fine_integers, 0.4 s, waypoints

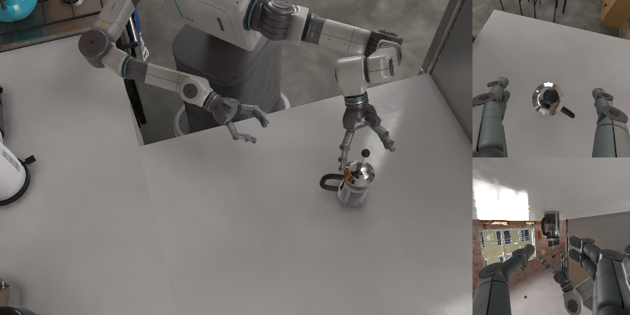R 427 374 118, 0 97 -24, -100 0 0, 52, tips 0 -35 146, 12 34 147, -12 35 147. L 425 707 248, 37 49 -79, 83 -56 4, 126, tips 0 75 146, 12 -74 147, -12 -75 147. Camera 1205 804 1490, -42 -28 -87, -51 86 -3
42680,37440,11804,-13885,13825,10809,5233,0,-3493,14569,1152,3450,14660,-1151,3451,14660,42483,70681,24761,-24120,-13073,-8514,12610,0,7511,14561,1152,-7395,14690,-1152,-7457,14665

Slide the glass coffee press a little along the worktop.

42678,37444,11801,-13889,13826,10805,5274,0,-3523,14573,1152,3485,14665,-1152,3485,14665,42387,69873,22276,-21969,-14376,-8422,11391,0,6588,14620,1151,-6935,14739,-1152,-6881,14816
